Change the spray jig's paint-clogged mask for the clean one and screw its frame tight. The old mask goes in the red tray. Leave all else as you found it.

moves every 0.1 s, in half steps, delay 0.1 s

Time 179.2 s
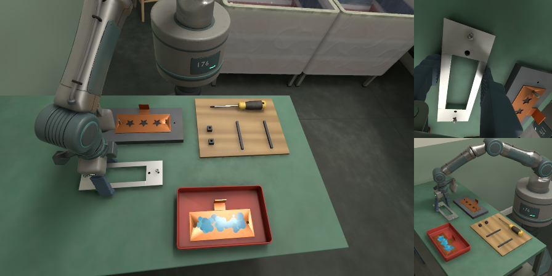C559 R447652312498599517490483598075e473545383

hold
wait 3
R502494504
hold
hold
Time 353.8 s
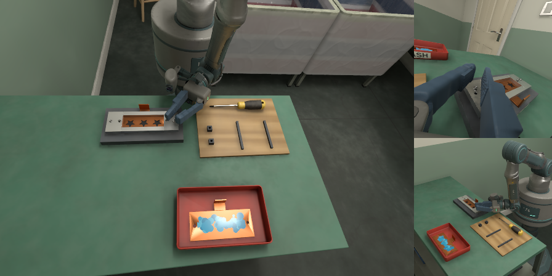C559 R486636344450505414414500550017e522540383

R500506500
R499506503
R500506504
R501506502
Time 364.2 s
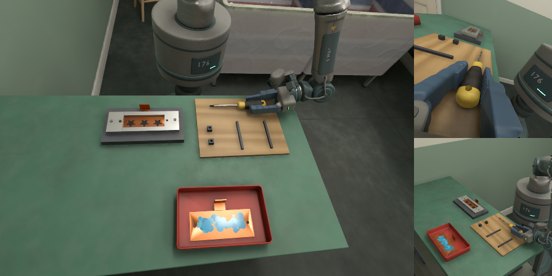C559 R553647378404527492491499600031e575548414

R488426499499498488500
R479406494501498476500
R465408490504496460500
R453422485505494448500
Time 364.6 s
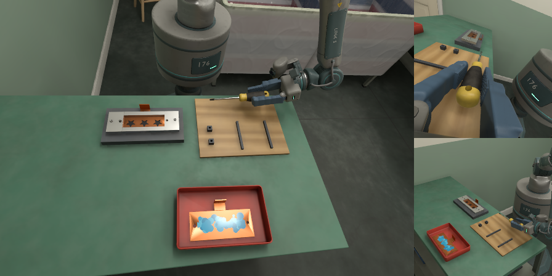C559 R551633377407536490490500599031e568532418

R442430483505494444500
R434432481505494444500
R428438478507494444500
R424442479508494443500
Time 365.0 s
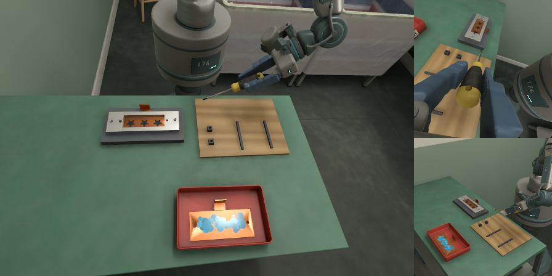C559 R539617373429570488485501599031e541502429

R421448477509494443500
R417452476509494445500
R412460472510494445500
R408466468508492445500
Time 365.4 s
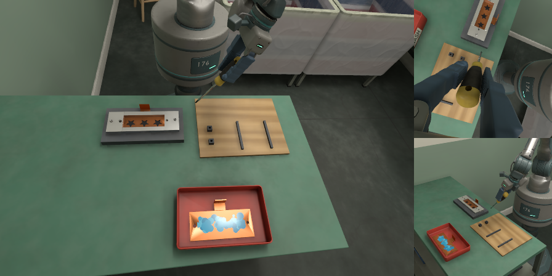C559 R521606368466594492481501598031e513489443

R405472467509490447500
R406480463511484449500
R411496459512466460500
R420508458509450473500
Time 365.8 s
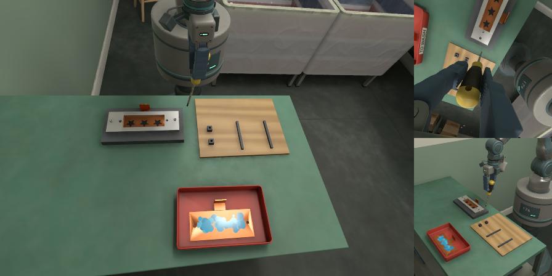C559 R501600360507600499474503596031e499488443

R442512466505446487500
R465512476501450498500
R481514489499466502500
R494516495499484502500
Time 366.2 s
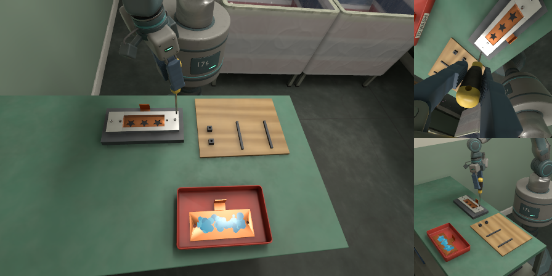C559 R487603352519598509441504581031e492494428

R497510500499494502500
hold
hold
hold
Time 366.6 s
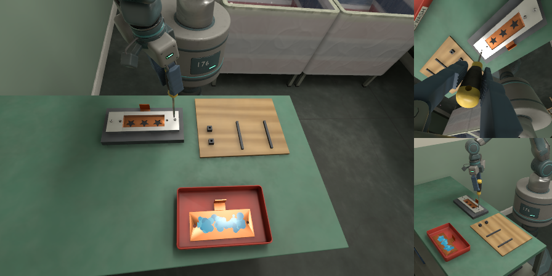C559 R486606351517598510435503576031e491495426

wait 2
R505498504
hold
R503496503498500499500
R500496503
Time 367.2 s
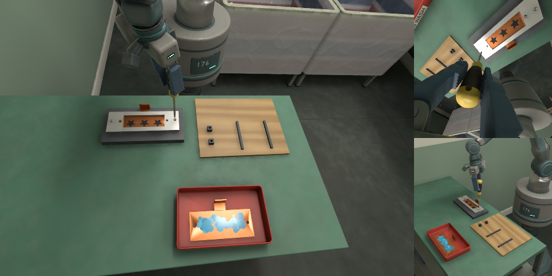C559 R487606351517598510435503576031e491495426

hold
hold
R502500501502500501500
R503506500504500501500
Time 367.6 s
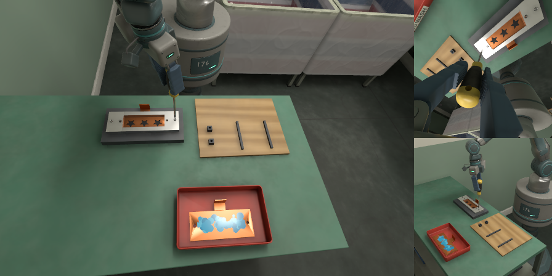C559 R486606351518598510435504576031e491495426

R504508501
R503508503
R502506504
R500506503
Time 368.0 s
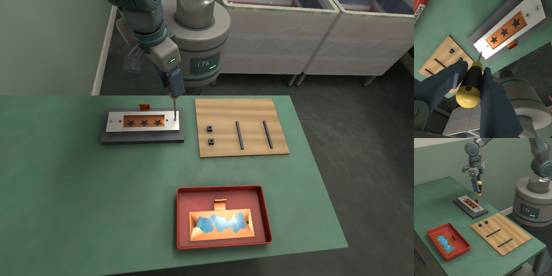C559 R487608351517598512435502576031e491496424

R502506501
R502508501500498500500
R500496503500500500500
hold
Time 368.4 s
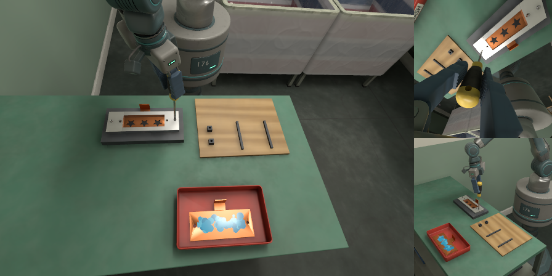C559 R487609351517598512434502575031e491497423

hold
hold
hold
R502498501
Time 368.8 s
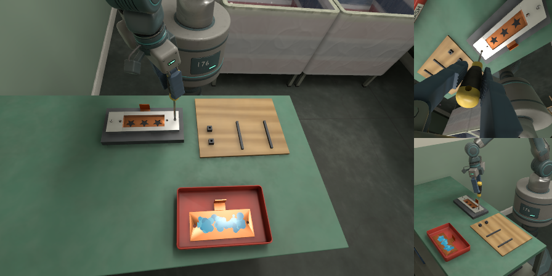C559 R487609351517598512435502576031e491497423

R503498503500506500500
R503502508499524502500
R504504514497542500500
R505504514498550499500
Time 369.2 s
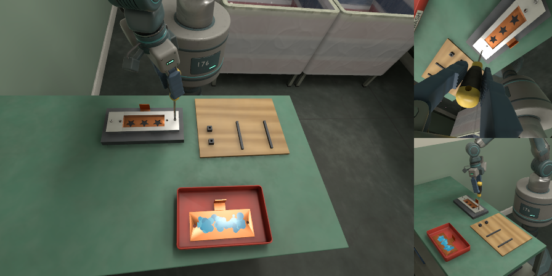C559 R487609352518598509445502583031e491496424

R508504510502550501500
R508504506504550502500
R508504507502550501500
R508504508502550499500
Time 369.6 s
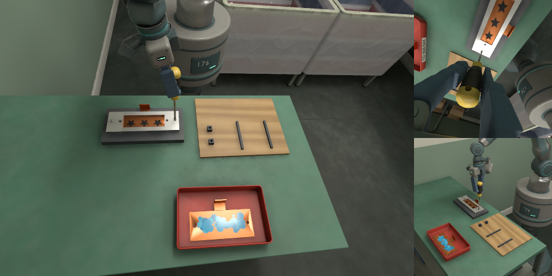C559 R489609353520598501479503598031e492494429

R509504508502552500500
R510504505502552500500
R508504506502550500500
R508504503502550500500
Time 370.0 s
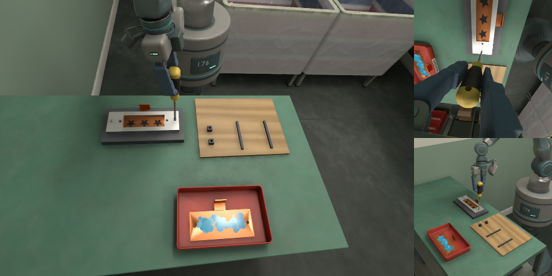C559 R490609353519598493517504598031e493491434

R509504504502550500500
R509504503502550499500
R510504502502550499500
R507504501504550498500
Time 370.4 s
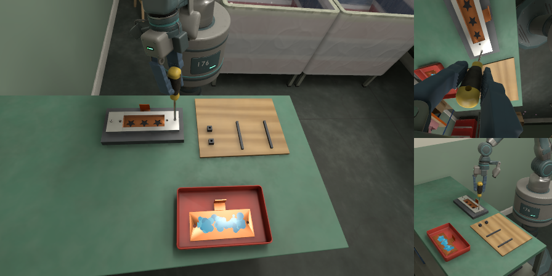C559 R492609353515598486552504585031e495490437

R507504500503550498500
R507504499502552499500
R508504500501552499500
R507504498500550497500
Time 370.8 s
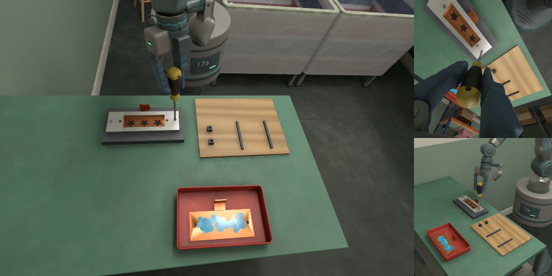C559 R493609352509598482580504559031e496489439

R506504499499550497500
R505504498501550498500
R506504496501550498500
R504504495501550496500
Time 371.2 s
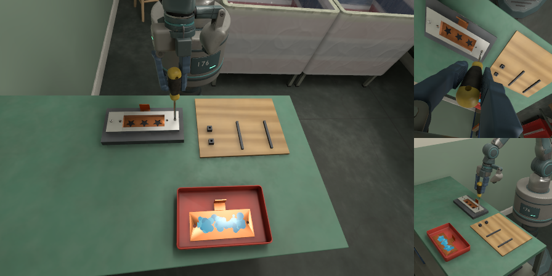C559 R494609351501598480597504526031e498489440

R503504497501550496500
R502504496500552498500
R502504496498552498500
R500504496500550498500
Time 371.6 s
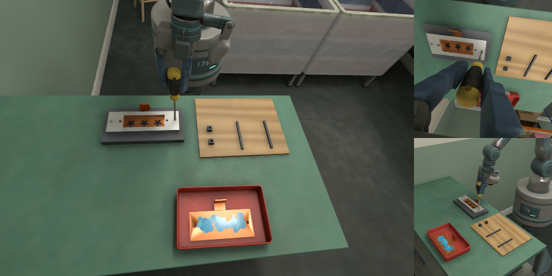C559 R494609349494598481599504488031e500489438

R498504498500544498500
R500504500499526498500
hold
hold
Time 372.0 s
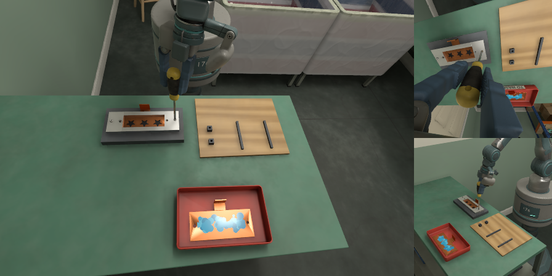C559 R494609348489598483593503463031e501490436

R499504498499530498500
R497504493499560498500
R497504490500572500500
R494504492499572498500
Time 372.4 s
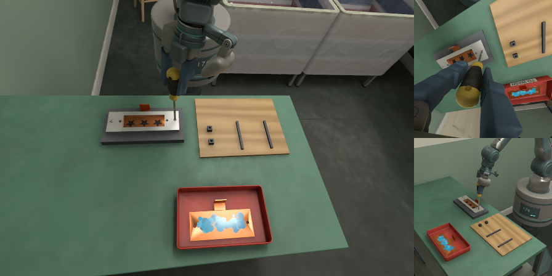C559 R494609347485598487579504438031e501491434

R492502494497572500500
R491502495496572499500
R491502496497572501500
R490502498497572501500
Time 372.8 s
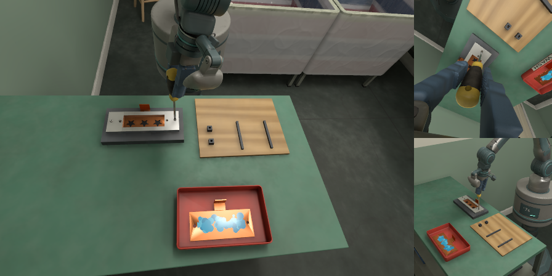C559 R492609345480598497535504407031e502494428

R488502498497572501500
R488502500496572501500
R488502502496574502500
R488502503496574502500
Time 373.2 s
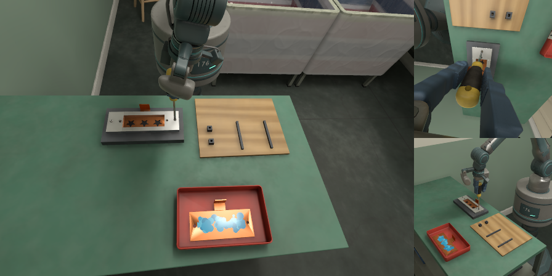C559 R490609345482598508482504402031e501497422

R489502505497572503500
R490502506497572503500
R491502508498572504500
R492502509498568504500
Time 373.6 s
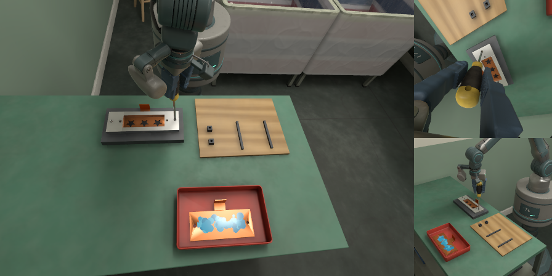C559 R488609345488598516433504425031e499499418

R496502507497542503500
hold
R501502503499502502500
hold
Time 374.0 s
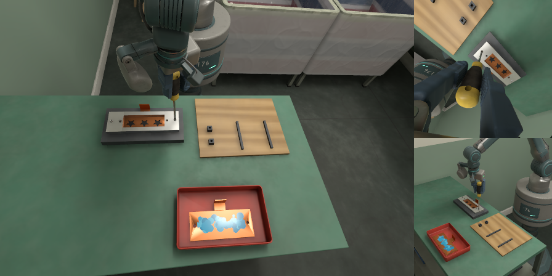C559 R487609346492598518417503444031e497500417

hold
R501494503
R502488504500492500500
R509488501500452500500
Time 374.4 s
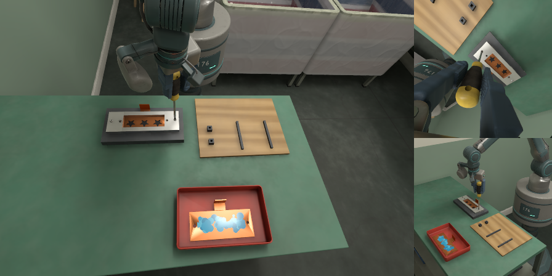C559 R487609346492598519417503444031e497500417

R514492498500408500500
R518496498500388500500
R517498503500384500500
R515496504499384498500
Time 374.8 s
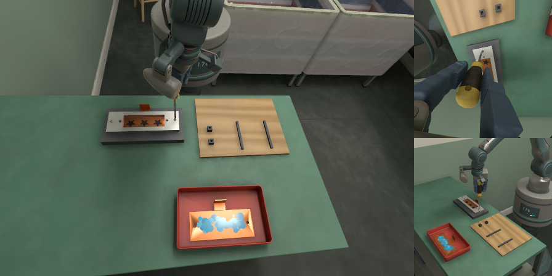C559 R490608345481598509470503405031e501498421

R514496508500384498500
R512496510500384498500
R511498513501384498500
R508498515501388498500
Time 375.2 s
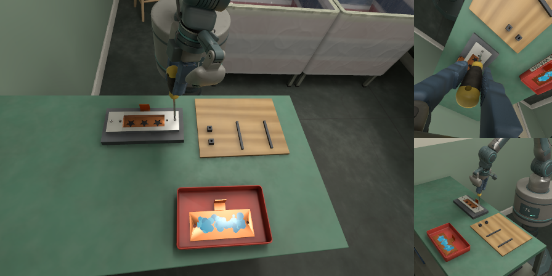C559 R493608346481598491555503416031e502493430

R504496517500392500500
R502496516500398500500
R501496515502404499500
R499498513502406499500
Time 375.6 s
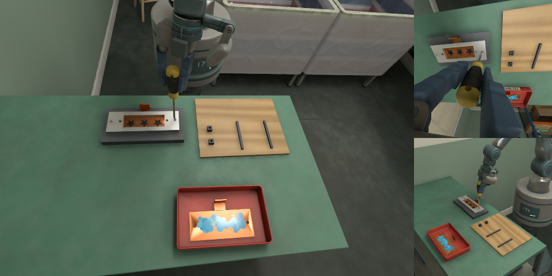C559 R494608349493598480598503480031e500489439

R495498513500406500500
R493496514500406500500
R493496513500404500500
R491496509500400500500
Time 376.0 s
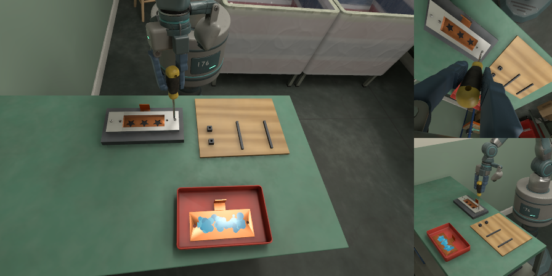C559 R492608352507598481587503549031e497489441

R488498506500394500500
R487498504500388500500
R488498503500386500500
R487496500500384500500
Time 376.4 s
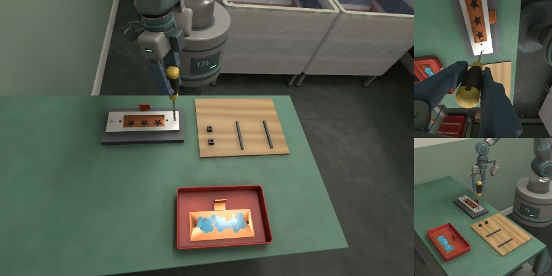C559 R490608352519598492525503597031e493491436

R488496500500382500500
R488498497500382500500
R492498500500410500500
R497500501500458500500
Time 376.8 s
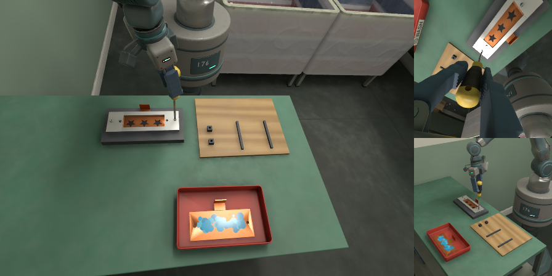C559 R487608351518598510443502582031e491495426

R499502504498490499500
R500506503
R500506503
hold
